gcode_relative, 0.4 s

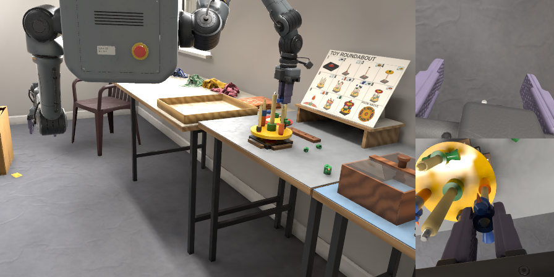R 190 -571 999, 0 0 -100, -92 -40 0, 23. L 479 454 754, 21 11 -97, 1 -99 -11, 94. Base. Camera -1173 -177 1300, 94 -7 -32, -6 -100 4

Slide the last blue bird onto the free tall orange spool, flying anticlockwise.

T1 G91 G1 X-0.6 Y0.6 Z-30.0 A-0.2 B-0.4 C0.0 S0.5
